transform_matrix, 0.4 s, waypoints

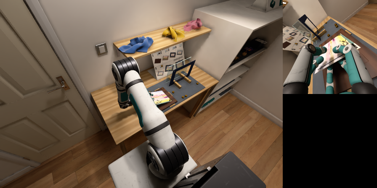R 504 -257 104, -5 -94 -34, 2 34 -94, 38, tips 0 -27 147, 25 -8 146, 16 22 147, -16 22 147, -26 -8 147. Base. Head -32 50. Camera 8 146 911, 54 -34 -77, -53 -85 0
matrix: -0.999 0.020 -0.046 0.504 0.050 0.341 -0.939 -0.257 -0.003 -0.940 -0.342 0.104; gripper: 0.038; thumb: 0.000 -0.027 0.147; index: 0.025 -0.008 0.146; middle: 0.016 0.022 0.147; ring: -0.016 0.022 0.147; little: -0.026 -0.008 0.147
base: 0.000 0.000 0.000
head: -0.559 0.874

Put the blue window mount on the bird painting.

matrix: -0.999 0.020 -0.046 0.498 0.050 0.341 -0.939 -0.257 -0.003 -0.940 -0.341 0.105; thumb: 0.000 -0.026 0.147; index: 0.025 -0.008 0.147
head: -0.557 0.875
